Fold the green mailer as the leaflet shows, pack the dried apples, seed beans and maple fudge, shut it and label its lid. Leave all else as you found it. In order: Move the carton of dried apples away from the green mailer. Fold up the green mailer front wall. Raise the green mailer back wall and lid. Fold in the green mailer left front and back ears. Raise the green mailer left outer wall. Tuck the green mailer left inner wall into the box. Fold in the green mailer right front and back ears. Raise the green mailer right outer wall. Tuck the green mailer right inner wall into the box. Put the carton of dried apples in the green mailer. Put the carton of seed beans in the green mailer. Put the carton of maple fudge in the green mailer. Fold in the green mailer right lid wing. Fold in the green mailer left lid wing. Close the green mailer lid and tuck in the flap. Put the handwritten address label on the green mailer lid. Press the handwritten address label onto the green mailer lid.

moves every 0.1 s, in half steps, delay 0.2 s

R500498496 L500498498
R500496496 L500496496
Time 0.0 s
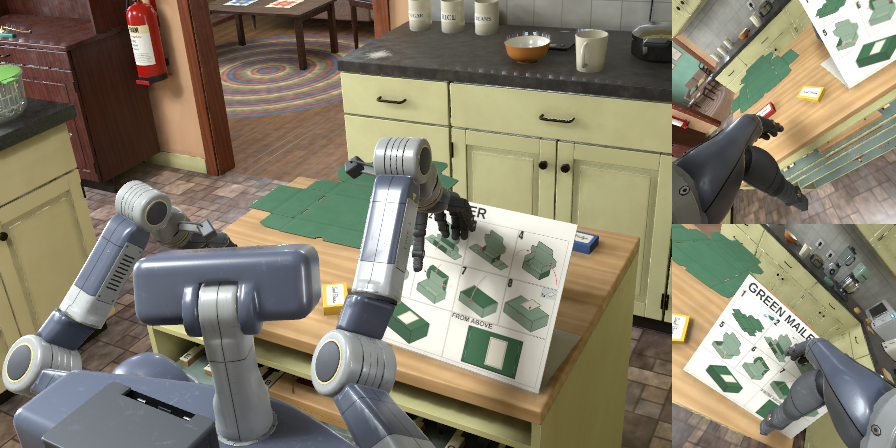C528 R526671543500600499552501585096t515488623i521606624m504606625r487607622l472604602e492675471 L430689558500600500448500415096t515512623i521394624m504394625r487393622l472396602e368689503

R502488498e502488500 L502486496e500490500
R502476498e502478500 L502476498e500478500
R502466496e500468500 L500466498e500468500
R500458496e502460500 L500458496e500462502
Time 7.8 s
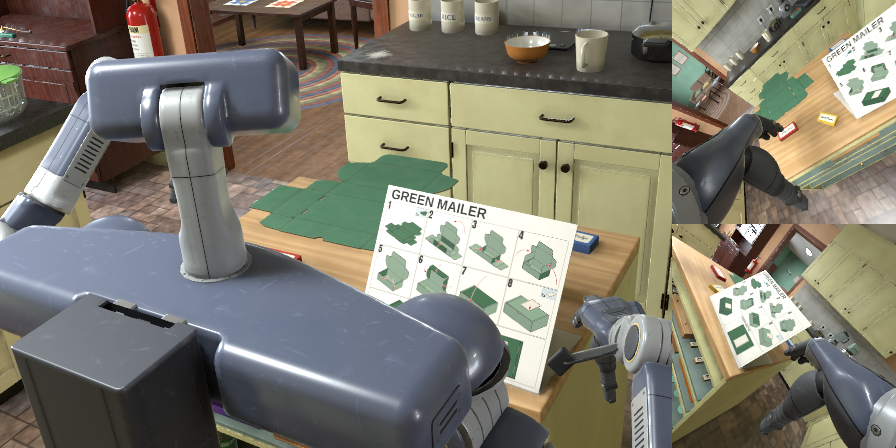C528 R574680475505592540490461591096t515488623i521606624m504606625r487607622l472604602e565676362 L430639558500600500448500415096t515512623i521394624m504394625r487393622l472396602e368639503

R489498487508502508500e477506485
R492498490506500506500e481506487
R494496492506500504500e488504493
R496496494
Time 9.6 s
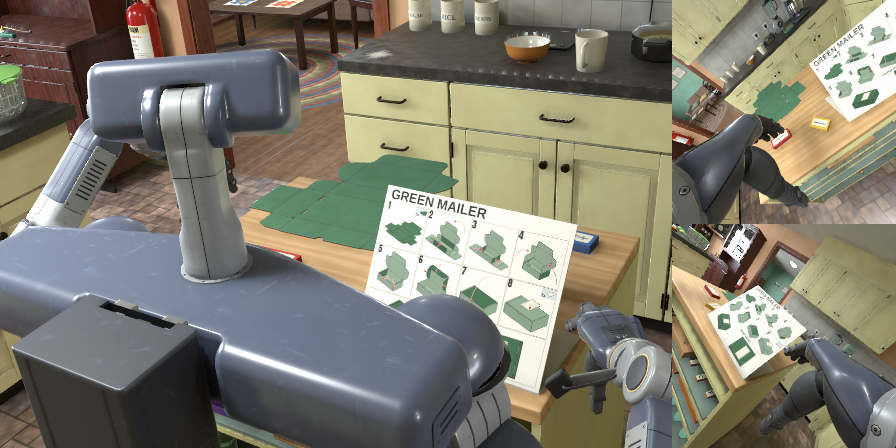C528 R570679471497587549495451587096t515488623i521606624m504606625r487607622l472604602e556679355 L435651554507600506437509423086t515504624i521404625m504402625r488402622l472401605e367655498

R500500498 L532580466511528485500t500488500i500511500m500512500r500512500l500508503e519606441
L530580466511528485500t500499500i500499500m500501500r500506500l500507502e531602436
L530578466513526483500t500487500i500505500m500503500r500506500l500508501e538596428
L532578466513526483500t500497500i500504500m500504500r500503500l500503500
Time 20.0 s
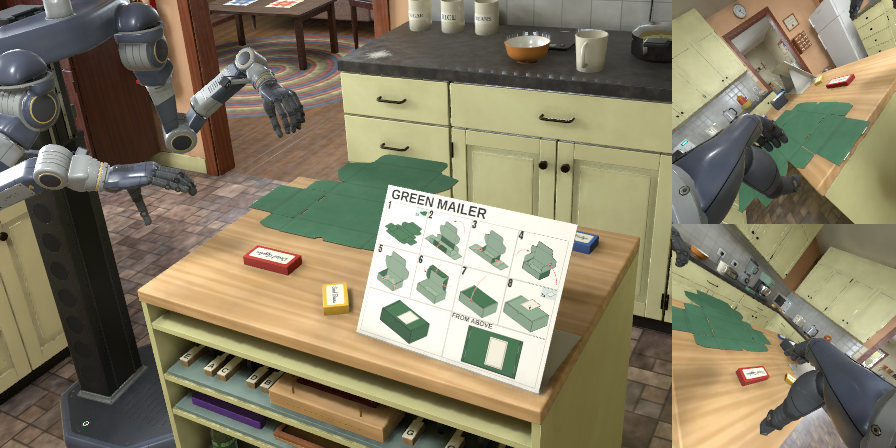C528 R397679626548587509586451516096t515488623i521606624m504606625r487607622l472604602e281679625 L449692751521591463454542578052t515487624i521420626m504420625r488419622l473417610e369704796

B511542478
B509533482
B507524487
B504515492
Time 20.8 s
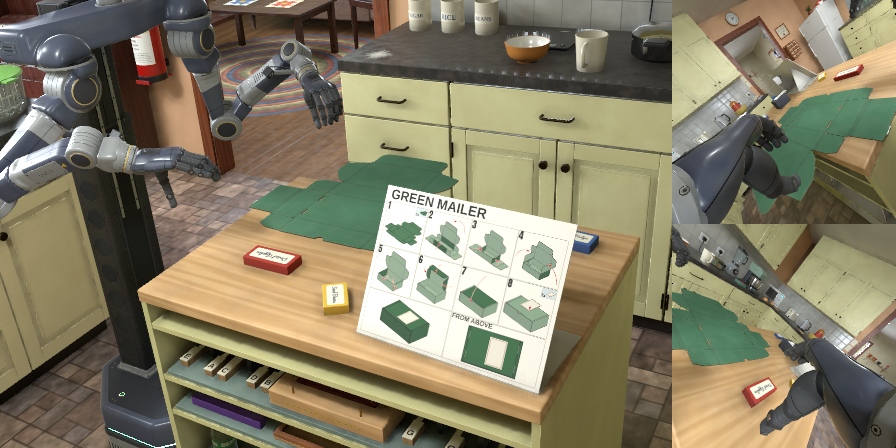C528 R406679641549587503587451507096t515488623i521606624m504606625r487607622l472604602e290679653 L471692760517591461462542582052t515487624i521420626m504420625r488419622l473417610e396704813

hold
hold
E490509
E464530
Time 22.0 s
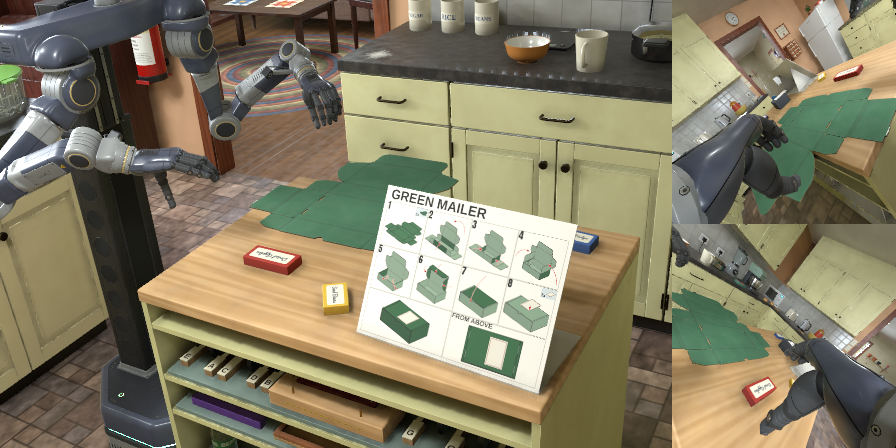C528 R406680641549587504587451507096t515488623i521606624m504606625r487607622l472604602e290679653 L471692760517591461462542582052t515487624i521420626m504420625r488419622l473417610e396704813

hold
hold
hold
R523510496495482507500t500506501i500494501m500493500r500493500l500495503
R548522491489466518500i500495501m500499500r500494500l500496502
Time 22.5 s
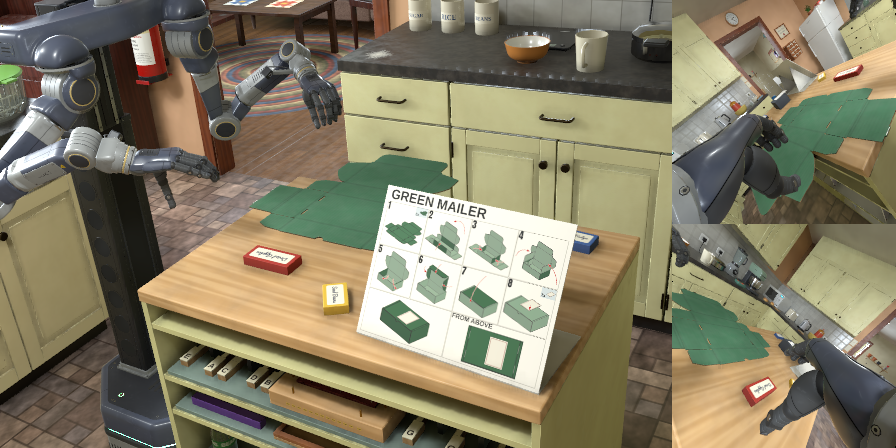C528 R406680641549587504587451507096t515488623i521606624m504606625r487607622l472604602e290679653 L471692760517591461462542582052t515487624i521420626m504420625r488419622l473417610e396704813

R560528488487460521500t500522504i500488503m500492500r500493500l500495503
R560528488486460520500t500505500i500495500m500495500r500496500l500497502
R559526491488458519500r500496500e593454429
R558524492488460519500t500501500i500501500
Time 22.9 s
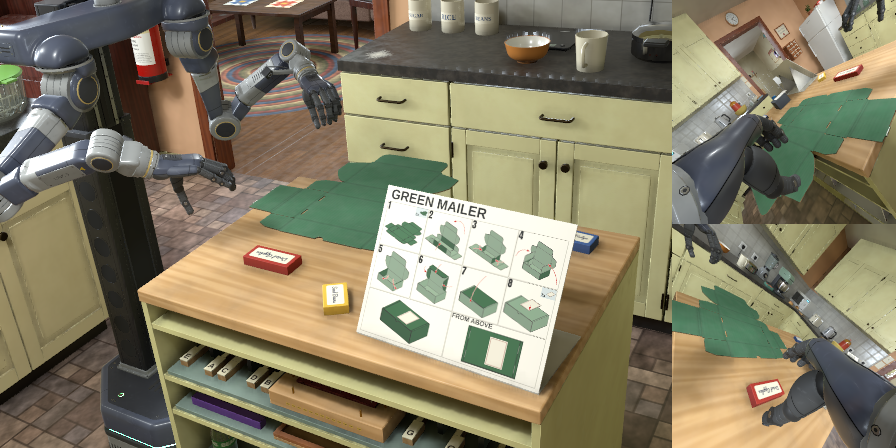C528 R416685639536593508588463531082t515501626i521596627m504600625r488599622l472598606e301673639 L471692759517591461462542582052t515487624i521420626m504420625r488419622l473417610e396704813

R558524492486460520500t501525500i500488501m500492500
R559524491486460520500t500498500i500500499m500498500
R559526491488460519500
R555528491488462519500m500503500
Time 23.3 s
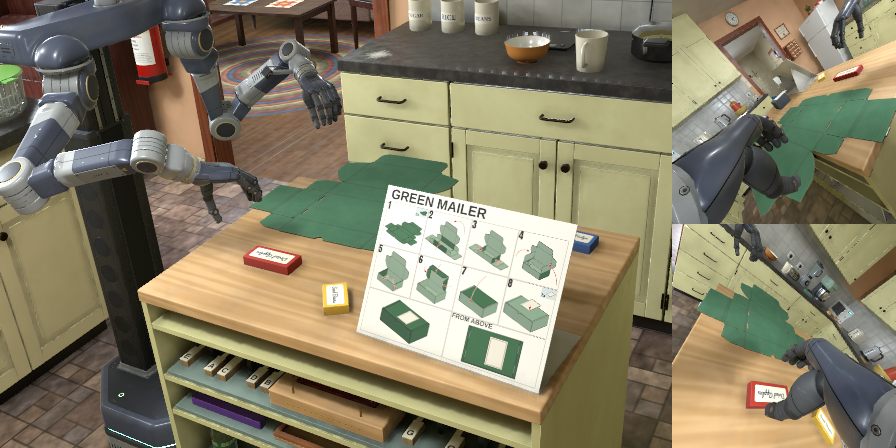C528 R428690636519598508577480560064t515513626i521589627m504594625r488596622l472596607e323663626 L471692759517591461462542582052t515487624i521420626m504420625r488419622l473417610e396704813

R549534492488466516500i500503500e605466501
R541544495489470513500t500498499e592476511
R530560496492480509500e573498518
R518566499494488506500e548514518
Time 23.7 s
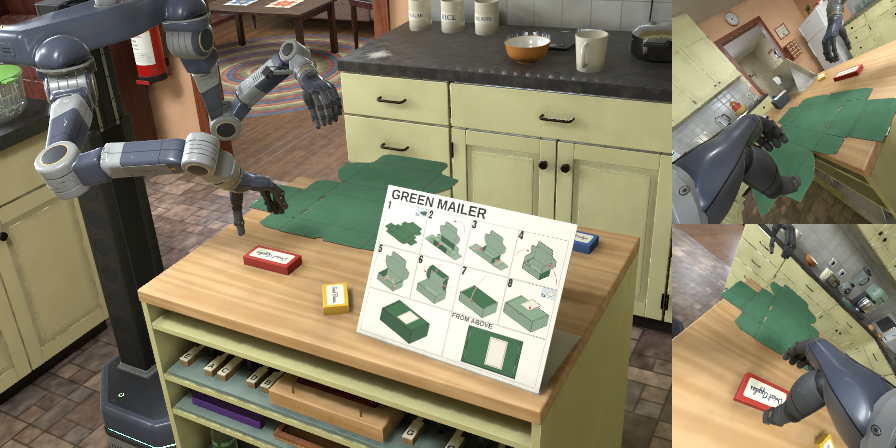C528 R440698634505600503559495581083t515498625i521596625m504596625r488596622l472596607e348655623 L471692760517591461462542582052t515487624i521420626m504420625r488419622l473417610e396704813

R506544499497494502500
R499514498498498501500
hold
hold
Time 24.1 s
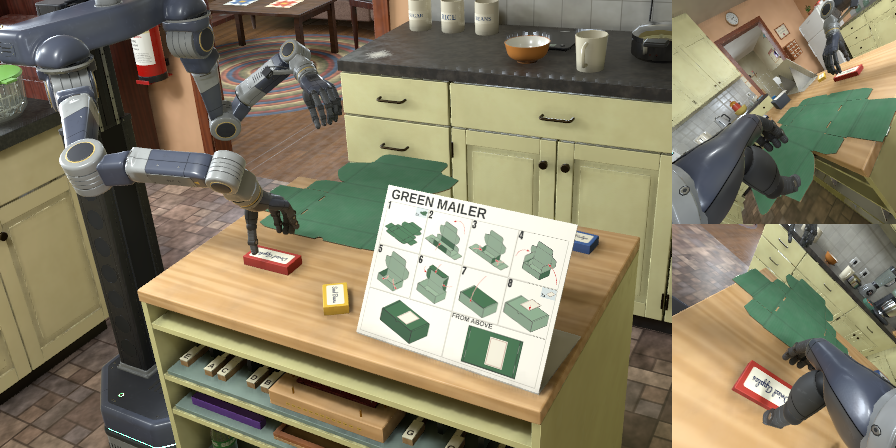C528 R443709633500600500552500586083t515498624i521596626m504596625r488596622l472596607e358656627 L471692760517591461462542582052t515487624i521420626m504420625r488419622l473417610e396704813

R498526504t500505500i500496500m500496500r500496500l500497501
R499550505m500495500r500495500
R498554504i500496500l500498501
R497542502t500506500i500498500m500499500r500498500
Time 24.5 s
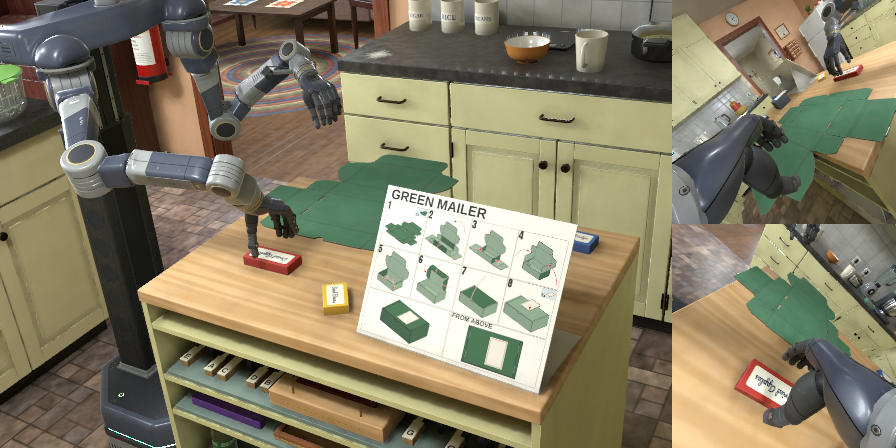C528 R443713634500600500552500586079t515500624i521594626m504594625r488594622l473593608e359657627 L471692760517591461462542582052t515487624i521420626m504420625r488419622l473417610e396704813

R497522502t500515500i500493500m500496500
Rt500499500i500499500m500499500
R498498501t500495500
hold
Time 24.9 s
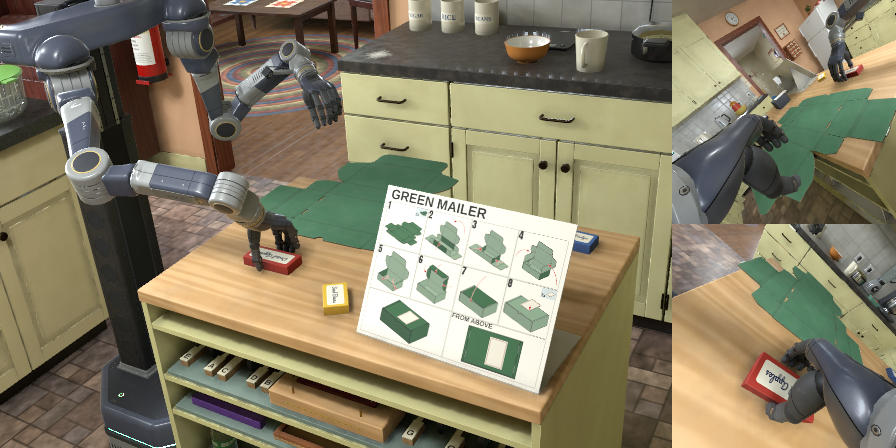C528 R443720634500600500552500586063t515511624i521588626m504589625r488591622l472592608e359662629 L471692760517591461462542582052t515487624i521420626m504420625r488419622l473417610e396704813

Rt500504500i500496500m500496500r500496500l500496501
Rt500505500i500496500m500495500r500495500l500495501
Ri500496500m500495500r500495500l500494501
Rt500504500i500496500m500495500r500495500l500495500
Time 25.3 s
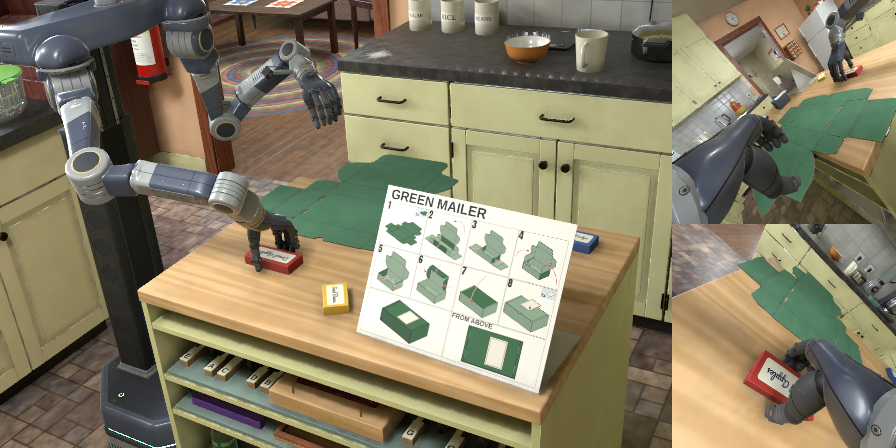C528 R443720634500600500552500586067t515506624i521588626m504588625r488589622l473590609e359662629 L471692760517591461462542582052t515487624i521420626m504420625r488419622l473417610e396704813

Rt500504500i500496500m500495500r500495500l500495500
Rt500504500i500496500m500495500r500495500l500496500
Rt500504500i500495500m500495500r500495500l500495500
Rt500504500i500495500m500495500r500495500l500495500
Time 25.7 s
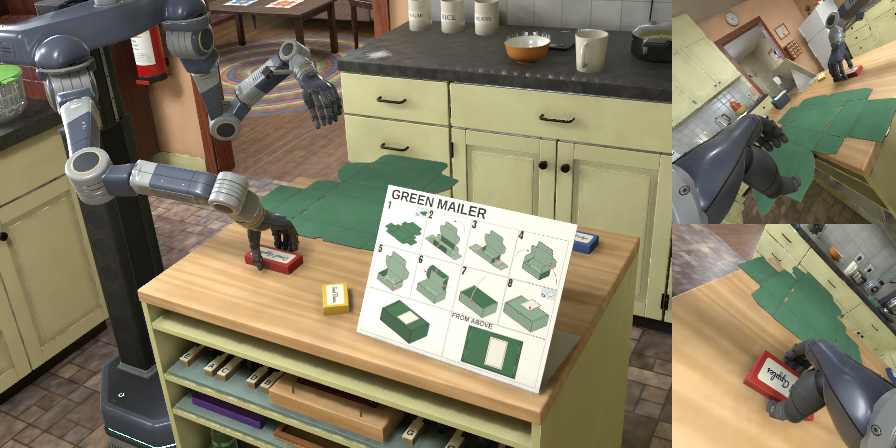C528 R443720634500600500552500586056t515511624i521583626m504581625r488583622l473583609e359662629 L471692760517591461462542582052t515487624i521420626m504420625r488419622l473417610e396704813

Rt500499500i500495500m500500499r500495500l500496500
Rt500504500i500499500m500499500r500495500
Rt500511499i500497499m500498499r500499500l500499500
Rt501519497i500494499m500496499r500499500
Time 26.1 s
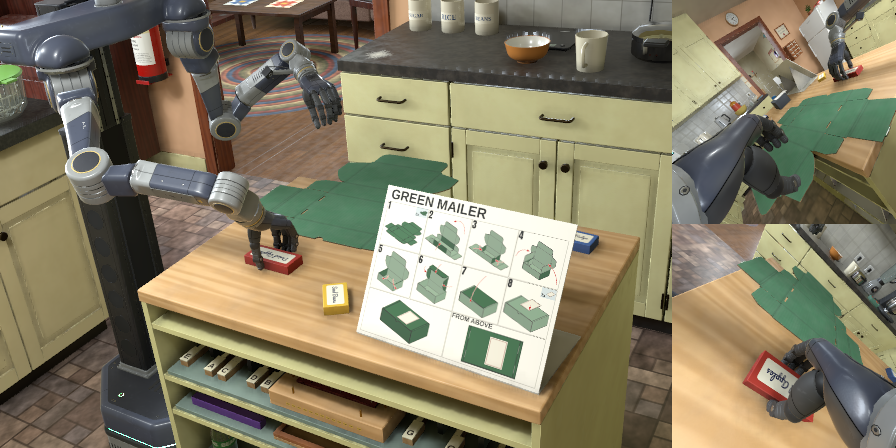C528 R443720634500600500552500586053t515511625i521579626m504579625r488577622l472577609e359662629 L471692760517591461462542582052t515487624i521420626m504420625r488419622l473417610e396704813

Rt501519497i500492499m500495499r500498500
Rt500519497i500490499m500493499l500498500
R498492501t499517498r500497499
R496456500e496476489
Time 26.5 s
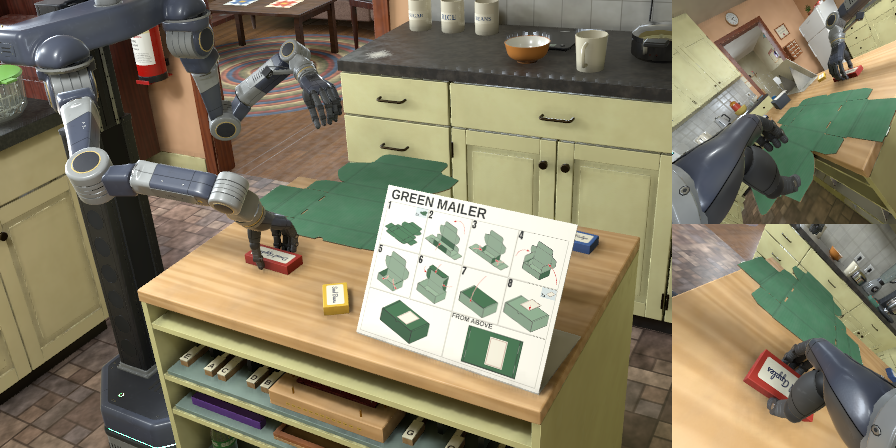C528 R443720634500600500552500586050t516514624i521579625m504579625r487578622l472577609e359662629 L471692760517591461462542582052t515487624i521420626m504420625r488419622l473417610e396704813

R489420497e486460480
R465426488
R439452478
R415476466
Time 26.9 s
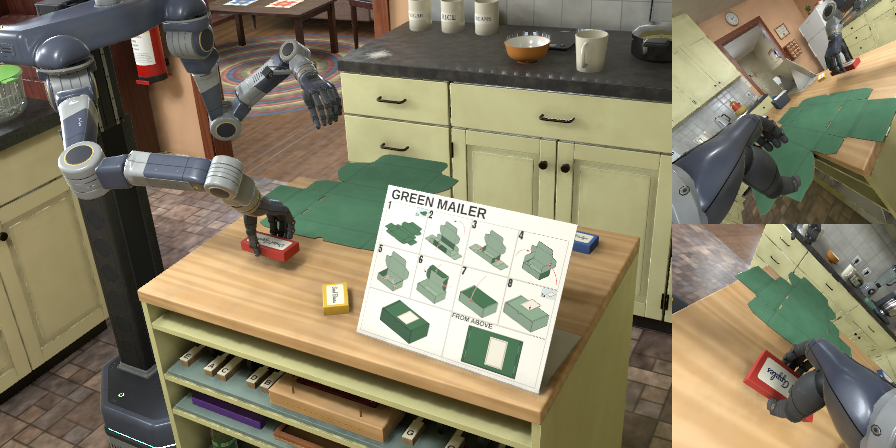C528 R441709633500600500552500586050t516514624i521578625m504578625r487577621l472575609e357658627 L471692760517591461462542582052t515487624i521420626m504420625r488419622l473417610e396704813

R405492460e417504488
R400498459e415504494
R398500460e418506499
R402504462e424508505
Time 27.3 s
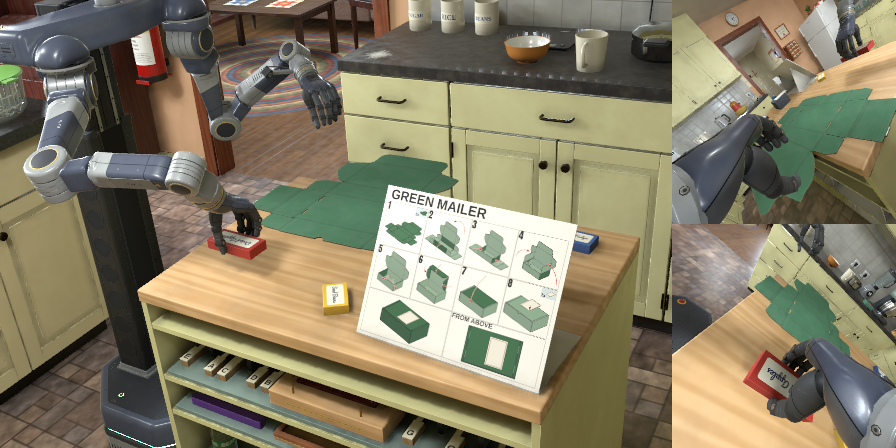C528 R423705626500600500552500585050t516514624i521578625m504578625r487577621l472575609e342657623 L471692759517591461462542582052t515487624i521420626m504420625r488419622l473417610e396704813

R413512465e436510509
R440540477e460518512
R468568489e480526514
R486564496
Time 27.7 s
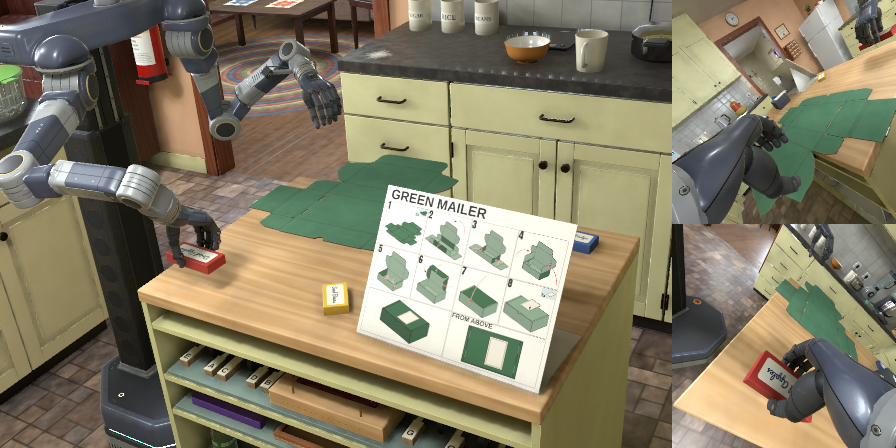C528 R403707617500600500552500585050t515513624i521578625m504578625r487577621l472575609e325659624 L471691760517591461462542582052t515487624i521420626m504420625r488419622l473417610e396704813

R496544500
R499522503
hold
hold
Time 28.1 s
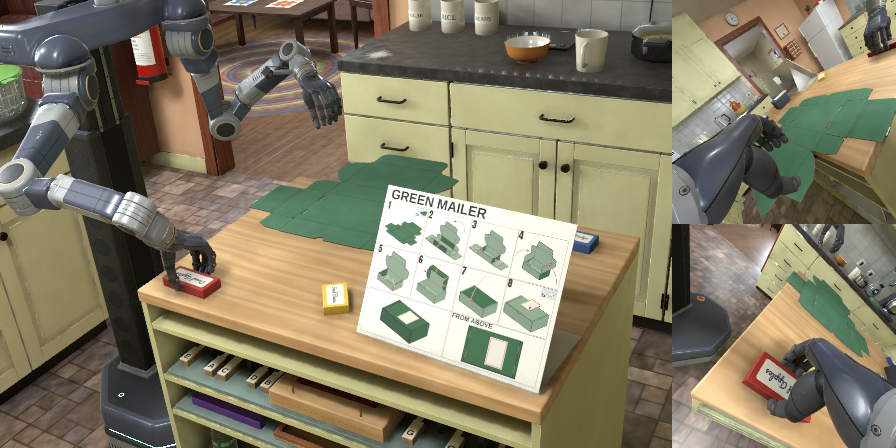C528 R400719617500600500552500585050t515513624i521578625m504578625r487577621l472575609e322664626 L471692759517591461462542582052t515487624i521420626m504420625r488419622l473417610e396704813

hold
R500500500500500500500
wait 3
R498498501
hold
hold
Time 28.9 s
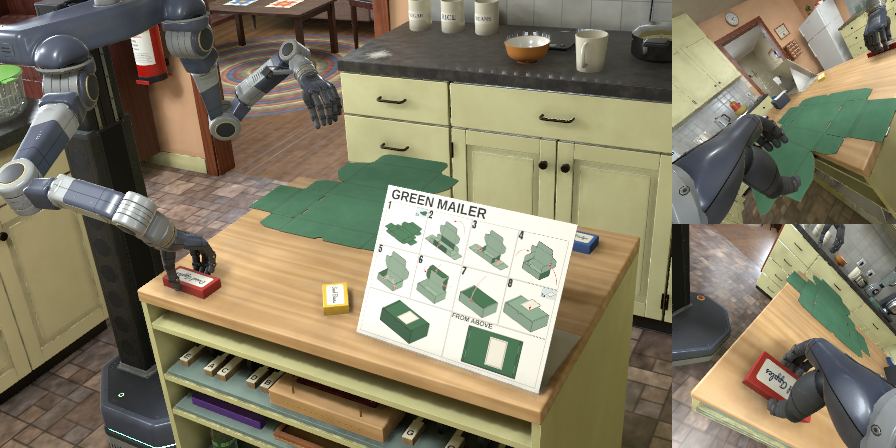C528 R400719617500600500552500585050t515513624i521578625m504578625r487577621l472575609e323664626 L471692760517591461462542582052t515487624i521420626m504420625r488419622l473417610e396704813

hold
Ri499492499m500495499
Rt500509500i500496500m500498500r500499500
Rt500499500i501500500m500501500r500501500
Rt500498500i500502500m500502500r500502500l500502500
Rt500497500i500503500m500503500r500503500l500504500
Rt500497500i500504500m500504500r500504500l500505500
Rt500493500i500508500m500508500r500509500l500512500
Rt500492500i500509500m500509500r500511500l500514499
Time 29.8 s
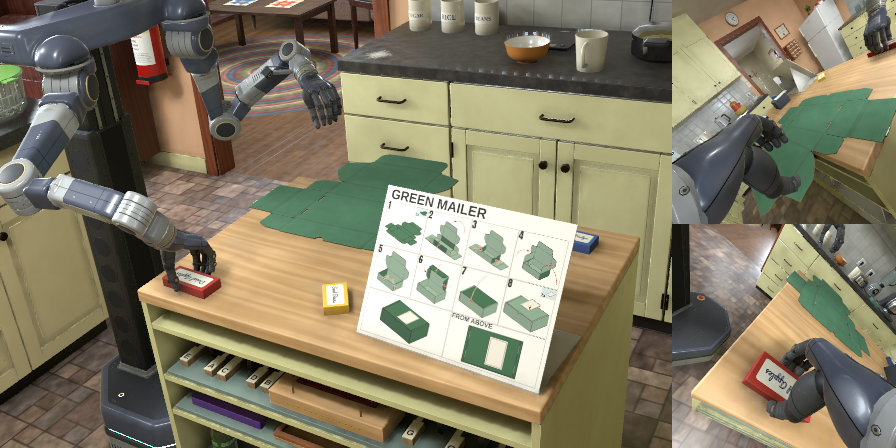C528 R400719616500600500552500585056t515510625i521581625m504581625r487580621l472578609e322664626 L471692759517591461462542582052t515487624i521420626m504420625r488419622l473417610e396704813

Rt500494500m500507500
hold
hold
R499484503
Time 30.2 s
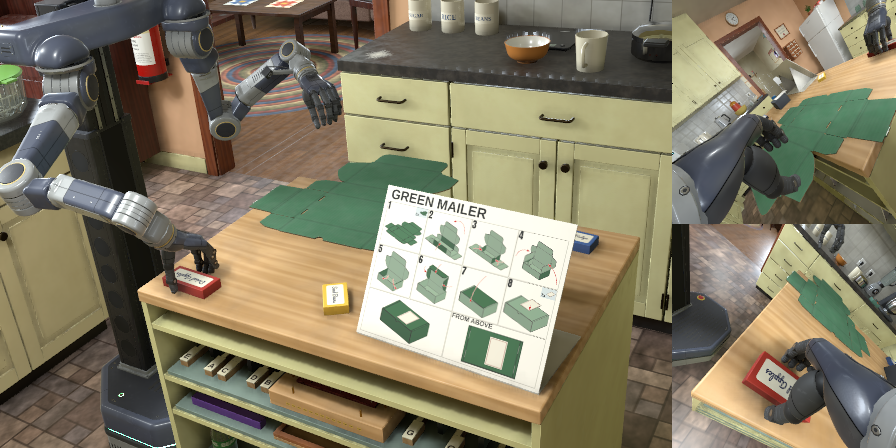C528 R400719616500600500552500585073t515503625i521590626m504590625r487591621l472592608e322664626 L471692759517591461462542582052t515487624i521420626m504420625r488419622l473417610e396704813

R498460501t500501500
R498440501
R498432501
R499448503e499474491
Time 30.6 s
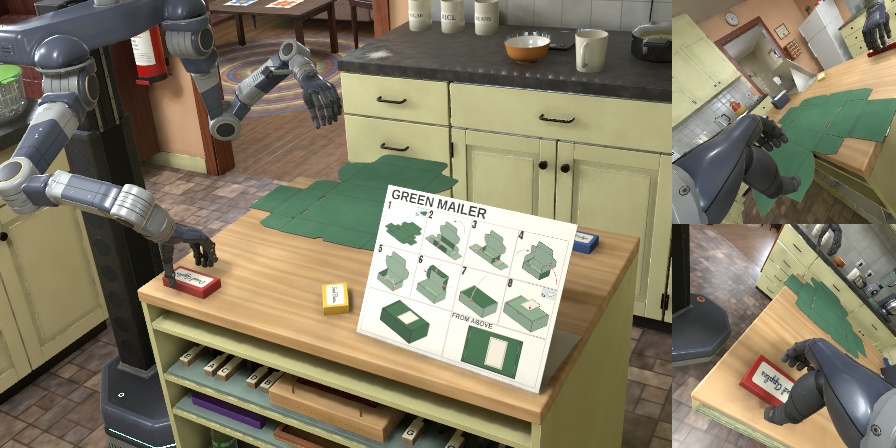C528 R400711616500600500552500585073t515503625i521591625m504590625r487591621l472592608e322662625 L471692759517591461462542582052t515487624i521420626m504420625r488419622l473417610e396704813

R498478501
R498496501
hold
hold
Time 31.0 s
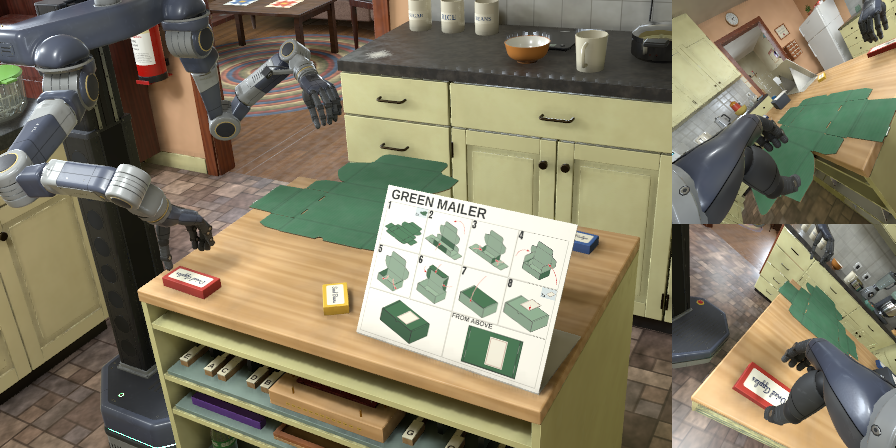C528 R400705616500600500552500585073t515503625i521591625m504590625r487591621l472592608e321658624 L471692760517591461462542582052t515487624i521420626m504420625r488419622l473417610e396704813

hold
hold
R500498504
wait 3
Rt500499500i499501500m500499500
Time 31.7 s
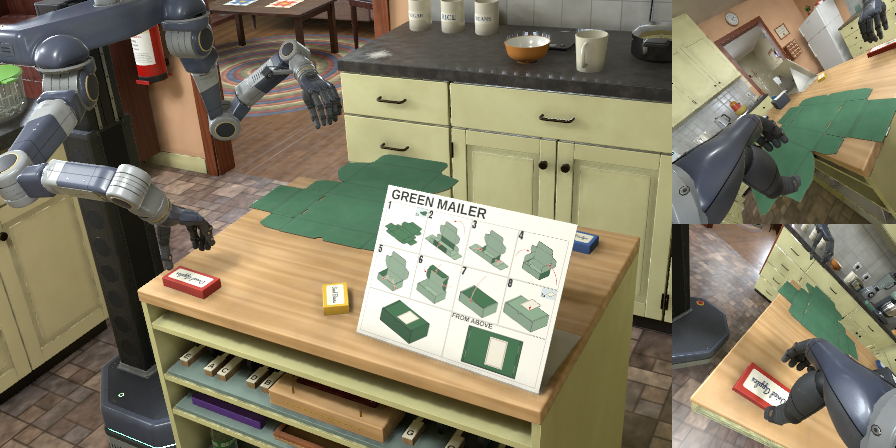C528 R401705617500600500552500585073t515503625i521591625m504590625r487591621l472592608e322658624 L471692759517591461462542582052t515487624i521420626m504420625r488419622l473417610e396704813

Rt500496500i498505500m500484495r500491499l500499500
Rt500491500i496510500m501462478r500471490l503479502
Rt500488499i495512499m502459461r502454468l506454488
Rt500489498i496509498m502472460r503460454l507450461
Rr502480458l504471453
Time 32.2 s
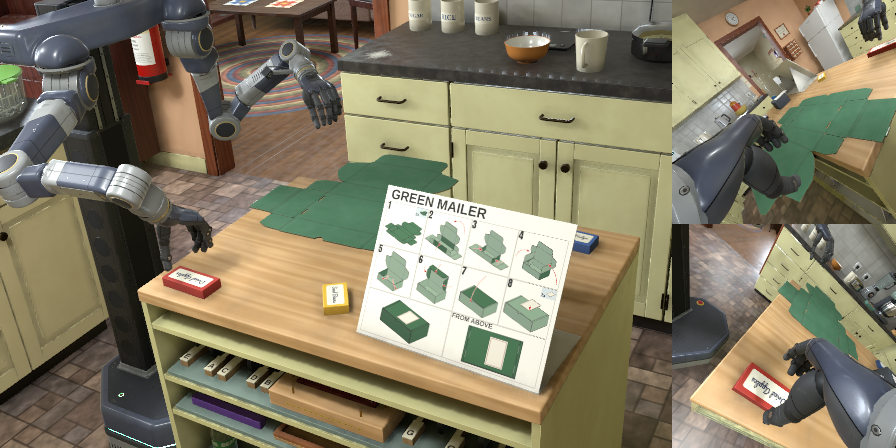C528 R401705617500600500552500585069t515496625i518599626m504561612r487570616l474578611e322658624 L471692759517591461462542582052t515487624i521420626m504420625r488419622l473417610e396704813

Rr501496476l500495467
Rm500499494
Rt500503501i500499500m500500495l500501495
R516500516t500514502i500491502l501500497 L502502483504494502500e507504489
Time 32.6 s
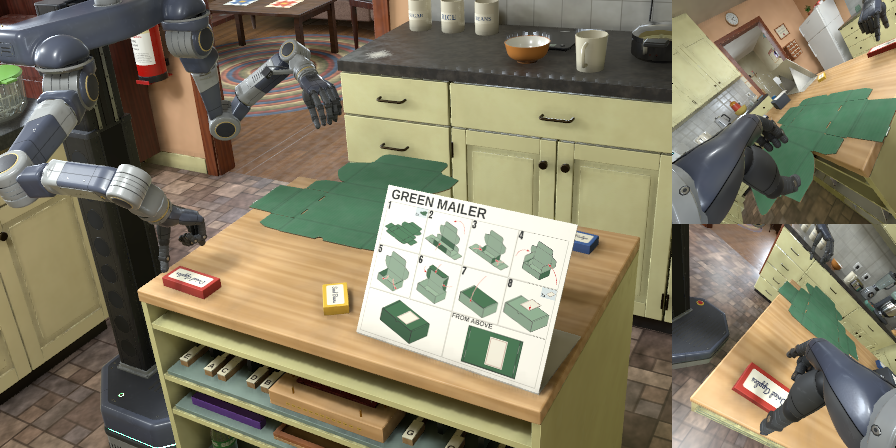C528 R401705617500600500552500585072t515488623i515605624m506543578r490540568l479538563e322658624 L471692759517591461462542582052t515487624i521420626m504420625r488419622l473417610e396704813

R544502537502500499500t500516501i500488502 L508508454508486507500e516508477
R564502551503500498500t501512499i500485496 L511512436511482510500
R571502554503500498500t500508494i500488493 L514514432511480510500
R570502556503500498500t500510487i500488485e550502499 L515514434511480510500
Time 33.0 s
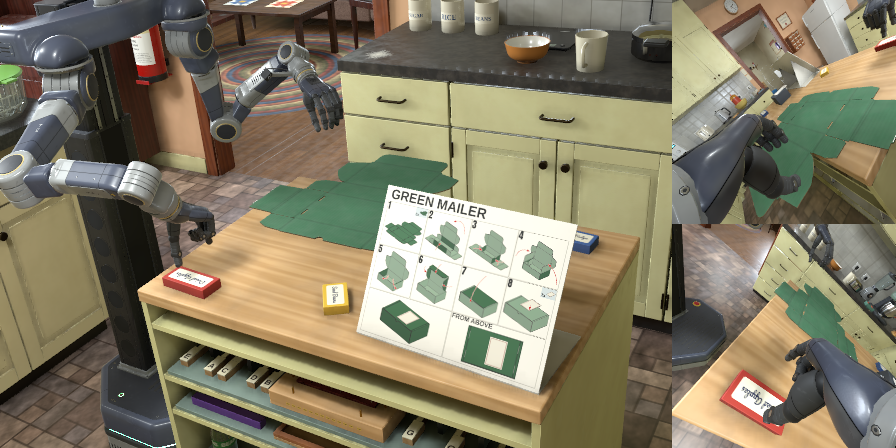C528 R407705622500600501552499585052t515502625i515595626m506543574r490540566l479539560e324659624 L472693753516593466456538581052t515487624i521420626m504420625r488419622l473417610e398704810

R567500556t501510484i501489486e553500499 L512512433512480509500
R566500554502500496500t501509488i500495492e552502502 L510512434512478509500
R566502554i500497496e556504504 L512512433511478507500
R567502556503500498500t499499500i500501500e561504509 L514514432511480510500
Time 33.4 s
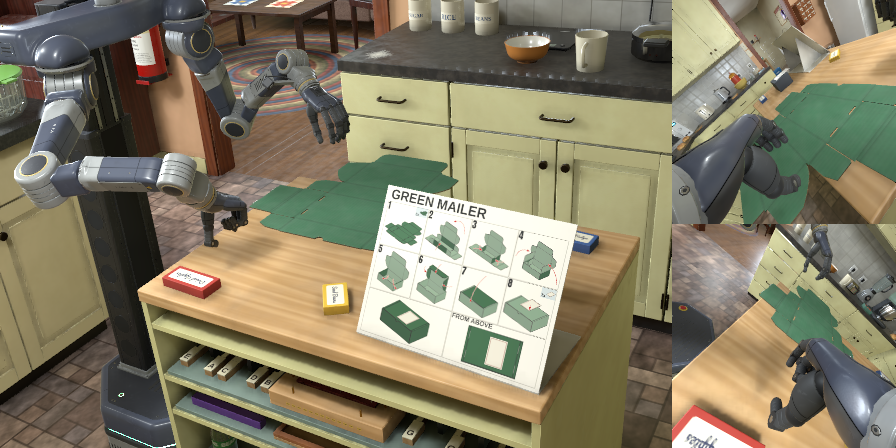C528 R423706633501600503552497586031t516514610i516577610m506543574r490540566l479539560e336660624 L475696738513596477441526576052t515487624i521420626m504420625r488419622l473417610e407703810

R569502555503500498500t500503499i501496498m500500499r500500499l500500499e563502512 L514514432511480510500
R568502553502500496500t500501499i500499499m500500501l500501500e564500514 L515512434511480507500
R566502554502500496500m500500501l500501500e563500517 L512512433511480507500
R566502554502500496500l500500501e563500521 L510512434509480508500
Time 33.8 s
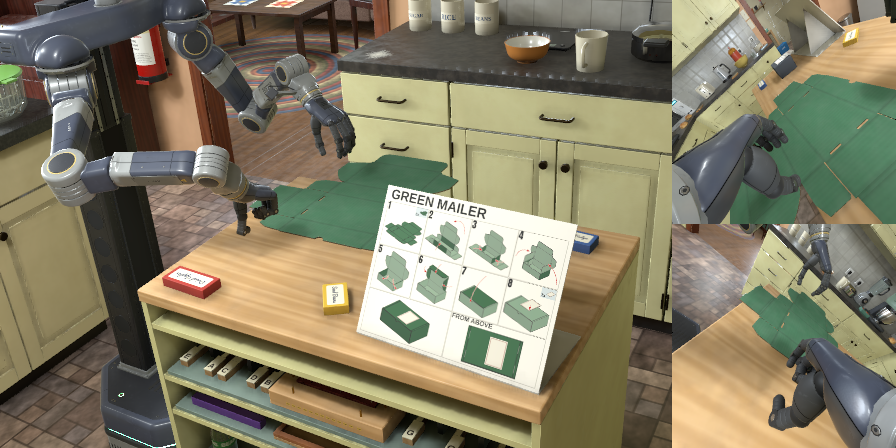C528 R440707646503600506551494586026t516518607i516575607m506543574r490540566l479539559e352660626 L478700722508599489427513567052t515487624i521420626m504420625r488419622l473417610e426696803

R566502554502500496500r500500501e565500524 L512516437509480508500
R561510550503500498500e560500528 L512526445509482508500
R553524543 L510538453508486507500
R538546533501500497500l500500499 L504556467505490504500
